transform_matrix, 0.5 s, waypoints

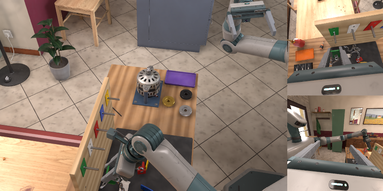R 383 -130 538, -16 98 -7, 98 15 -13, 128. L 819 402 296, 51 1 -86, 2 -100 0, 35. Base. Camera 608 865 1203, 13 -67 -73, -98 -19 0
right matrix: 0.115 0.980 -0.162 0.383 0.090 0.152 0.984 -0.130 0.989 -0.128 -0.071 0.538; gripper: 0.128
left matrix: 0.860 0.021 0.510 0.819 0.016 -1.000 0.014 0.402 0.510 -0.004 -0.860 0.296; gripper: 0.035
base: 0.000 0.000 0.000

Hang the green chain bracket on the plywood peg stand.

right matrix: 0.114 0.980 -0.161 0.382 0.089 0.152 0.984 -0.130 0.989 -0.127 -0.070 0.538
left matrix: 0.859 0.022 0.511 0.832 0.017 -1.000 0.015 0.396 0.512 -0.004 -0.859 0.293; gripper: 0.025
